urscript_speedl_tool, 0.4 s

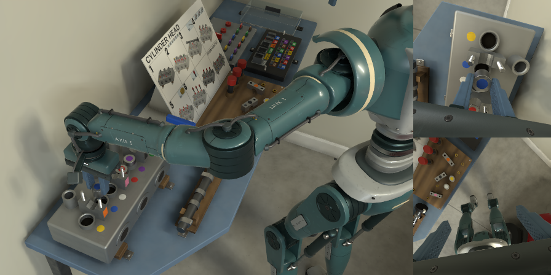R 442 526 1090, 0 100 0, 88 0 47, 110. L -199 781 581, 0 100 0, -92 0 38, 28. Base. Camera 942, 5 72 69, 100 -7 0

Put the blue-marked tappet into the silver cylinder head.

speedl(in_tool([0.000, 0.000, 0.000, 0.00, 0.00, 0.00]), a=5) # right
rq_move(0) # right
speedl(in_tool([-0.001, -0.002, 0.076, 0.00, 0.00, 0.00]), a=5) # left
rq_move(252) # left
set_base([0.000, 0.000, 0.000])
